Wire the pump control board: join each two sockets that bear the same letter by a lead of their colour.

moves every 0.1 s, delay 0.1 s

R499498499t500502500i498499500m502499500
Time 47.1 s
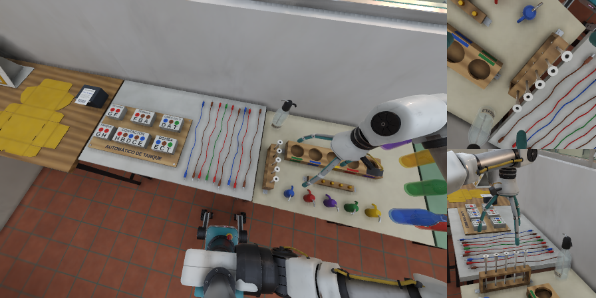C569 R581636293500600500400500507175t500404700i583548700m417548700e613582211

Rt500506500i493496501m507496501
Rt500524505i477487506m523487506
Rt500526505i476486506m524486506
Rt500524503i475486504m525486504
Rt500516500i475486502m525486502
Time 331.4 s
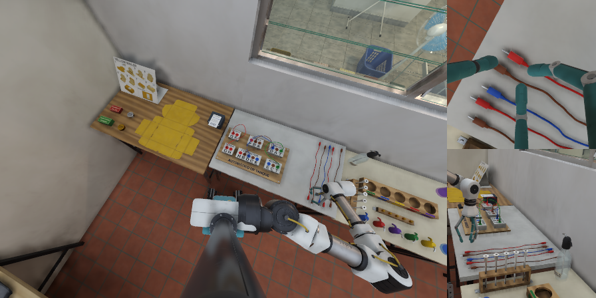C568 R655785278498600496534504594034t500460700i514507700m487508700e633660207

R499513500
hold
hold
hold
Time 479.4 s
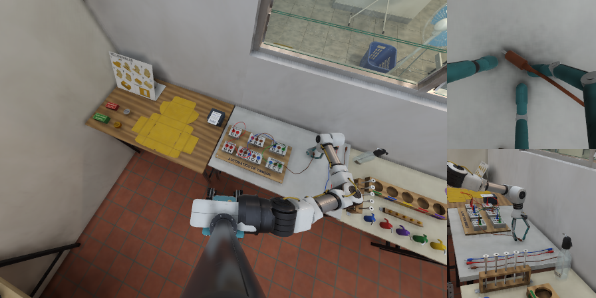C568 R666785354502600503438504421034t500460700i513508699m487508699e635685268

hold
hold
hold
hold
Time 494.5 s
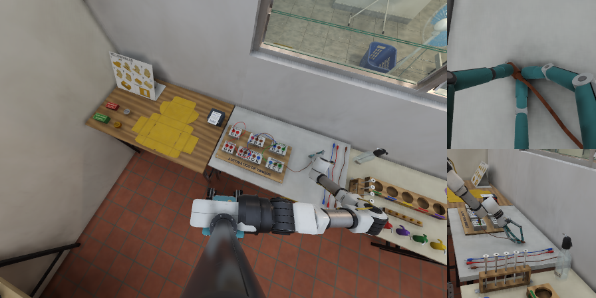C568 R675786351543577547449564443008t500482700i507502700m495503699e641671246

R498498499505499496500
hold
hold
hold
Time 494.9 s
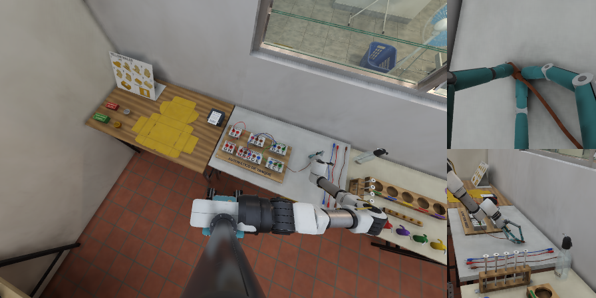C568 R675785352545573551452568445008t500482700i507502700m495503699e641671246

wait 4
R500497499
hold
hold
R499489499
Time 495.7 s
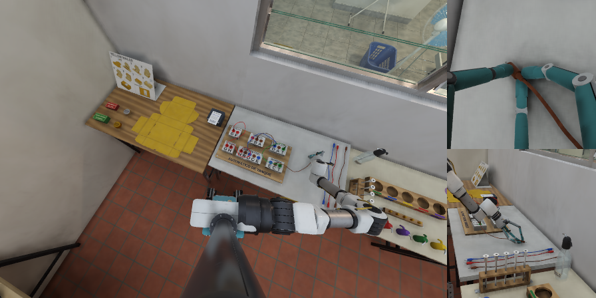C568 R675785352545573551452568445008t500482700i507502700m495503699e641671246

R499478499
R499461499
R498451499
R498459499
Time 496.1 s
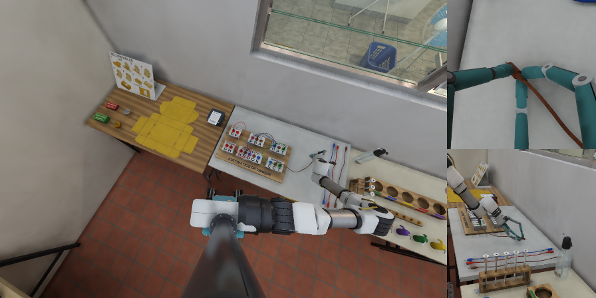C568 R675778351545573551452569445008t500482700i507502700m495503699e642666246

hold
R498490499
hold
hold
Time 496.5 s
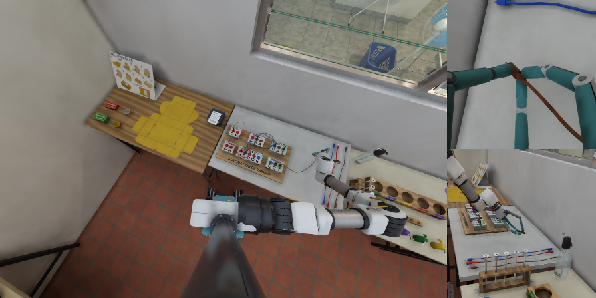C568 R675770351545573551452568445008t500482700i507502700m495503699e643655247

hold
hold
hold
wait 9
Re500508497
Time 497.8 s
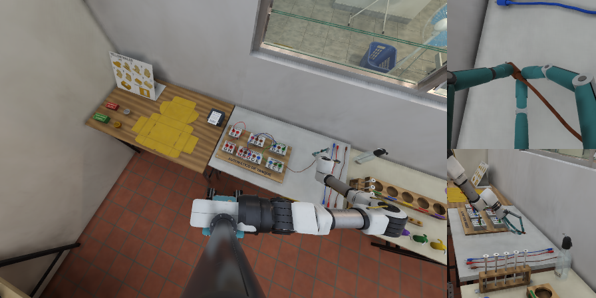C568 R675770351545573551452568445008t500482700i507502700m495503699e643655247

hold
hold
hold
hold
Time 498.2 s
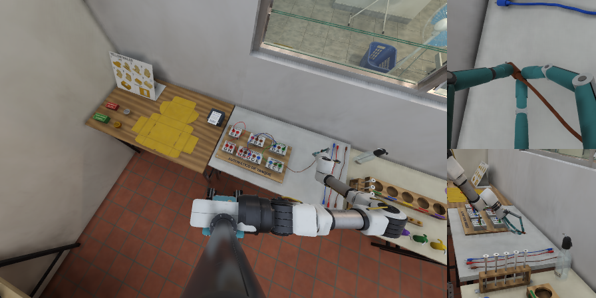C568 R675770352545573551452569446008t500482700i507502700m495503699e643656246

hold
R499498499
hold
R498493499e499500499
R495480498499500501500
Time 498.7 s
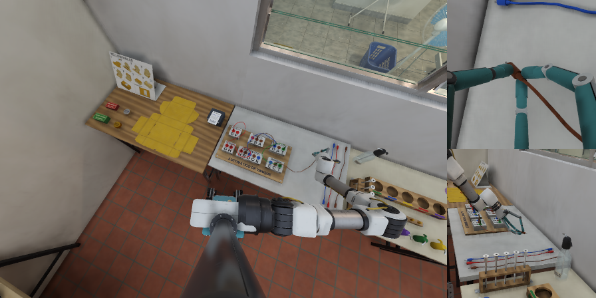C568 R675770351545573551452568445008t500482700i507502700m495503699e643656246

R492463498496499503500
R490447498492497505500e499472483
R487437498488494508500e498480473
R482432498485492510500e497489471
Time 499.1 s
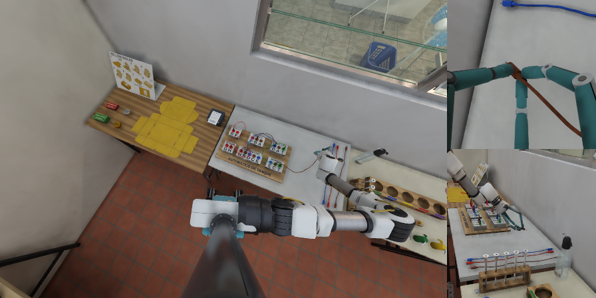C568 R674762351543576549451565443008t500482700i507502700m495503699e642649243

R473429498483491512500e497492478
R460430498481489513500
R447439500480489513500
R441453502481490512500
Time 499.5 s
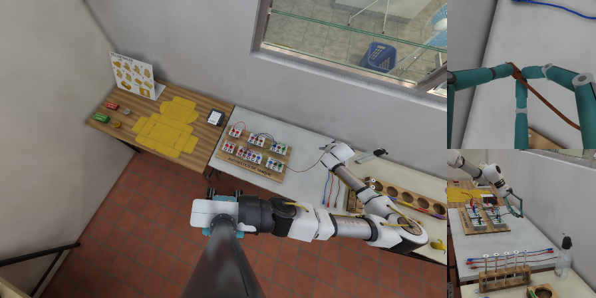C568 R667742351531586539450550430008t500482700i507502700m495503699e642646236

R437465505481490510500
R433477506481491509500
R431486507481491509500
R430493507480491508500
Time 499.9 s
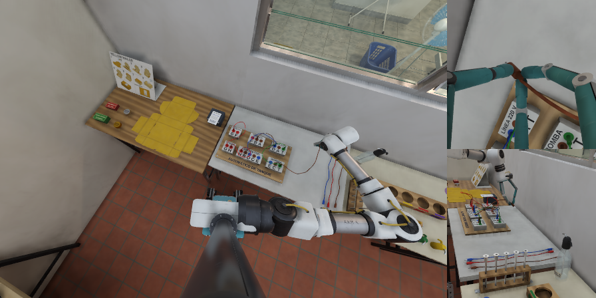C568 R647730351517596523454528416008t500482700i507502700m495503699e643649243

R430495508480492507500
R430497508480492507500e492527562
R430497508481492506500e488523563
R430498508481491506500e484521563
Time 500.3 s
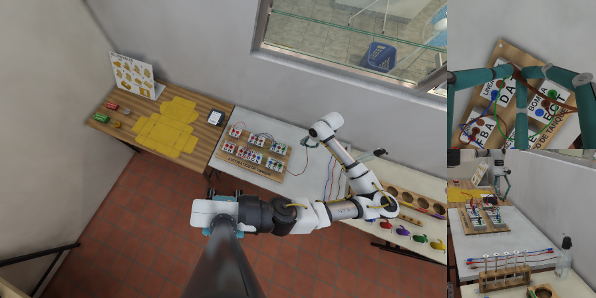C568 R624729351507600502461505408008t500482700i507502700m495503699e642659261

R429498508481491505500e479521565
R429498508480491505500e475512567
R428499508480492504500e472501566
R429499508480492503500e467489568
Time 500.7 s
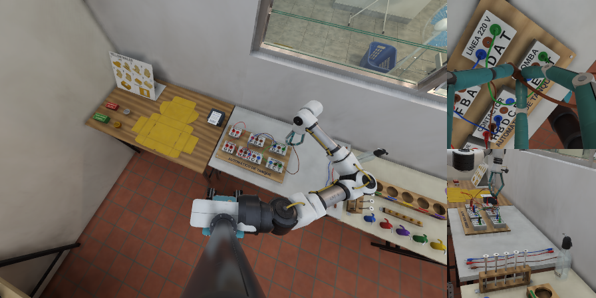C568 R600729353502598481471482406008t500482700i507502700m495503699e635666283

R429501508481492503500e464482565
R430506507481492502500e459478564
R433515506484493502500e458480557
R443529505489496501500e463491544
